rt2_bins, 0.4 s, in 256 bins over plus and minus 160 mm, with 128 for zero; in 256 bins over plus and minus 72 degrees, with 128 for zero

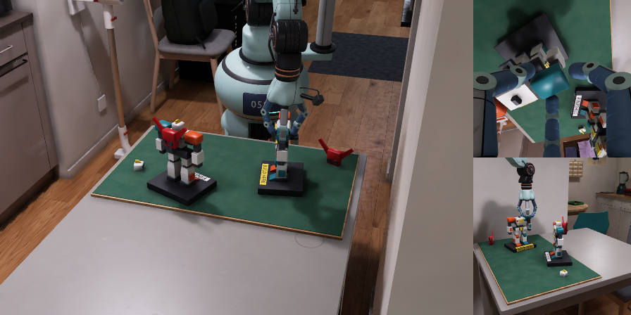R 510 12 945, -1 -2 -100, 38 -92 2, 46, tips 0 -31 147, 27 15 146, -27 16 147. Base. Camera 1769 -138 1603, -86 2 -50, 3 100 0

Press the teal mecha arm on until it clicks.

0 126 128 144 128 128 128 194 128 134 128 124 126 128 132 125 128 128 128 128
